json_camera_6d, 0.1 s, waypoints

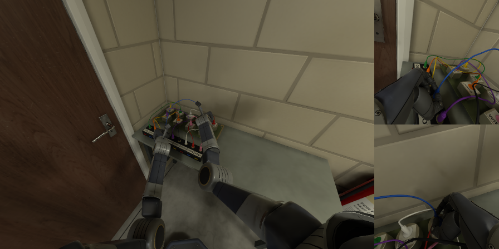R 103 -55 888, -37 6 93, 86 -35 36, 1, tips 18 34 106, 19 57 108, 6 44 67, -10 42 59, -22 41 53. L -130 50 803, 39 -4 92, 86 37 -35, 2, tips 19 -34 107, 18 -58 109, 7 -45 63, -10 -43 56, -22 -41 51. Base. Camera 625, 0 -75 -66
{"right": {"position": [0.103, -0.055, 0.888], "rotation": [-0.348, -0.934, -0.078, 0.863, -0.352, 0.362], "gripper": 0.001, "thumb": [0.018, 0.034, 0.106], "index": [0.019, 0.057, 0.108], "middle": [0.006, 0.044, 0.067], "ring": [-0.010, 0.042, 0.059], "little": [-0.022, 0.041, 0.053]}, "left": {"position": [-0.130, 0.050, 0.803], "rotation": [0.326, -0.928, -0.179, 0.863, 0.369, -0.345], "gripper": 0.002, "thumb": [0.019, -0.034, 0.107], "index": [0.018, -0.058, 0.109], "middle": [0.007, -0.045, 0.063], "ring": [-0.010, -0.043, 0.056], "little": [-0.022, -0.041, 0.051]}, "base": [0.000, 0.000, 0.000]}

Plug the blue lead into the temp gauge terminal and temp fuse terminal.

{"right": {"position": [0.102, -0.066, 0.879], "rotation": [-0.322, -0.941, -0.103, 0.864, -0.337, 0.375], "gripper": 0.007, "thumb": [0.018, 0.031, 0.106], "index": [0.018, 0.063, 0.107], "middle": [0.006, 0.043, 0.074], "ring": [-0.010, 0.042, 0.062], "little": [-0.021, 0.039, 0.059]}, "left": {"position": [-0.129, 0.040, 0.794], "rotation": [0.313, -0.942, -0.122, 0.867, 0.336, -0.367], "gripper": 0.007, "thumb": [0.020, -0.030, 0.108], "index": [0.018, -0.061, 0.108], "middle": [0.007, -0.045, 0.064], "ring": [-0.010, -0.042, 0.058], "little": [-0.022, -0.041, 0.052]}, "base": [0.000, -0.001, 0.000]}
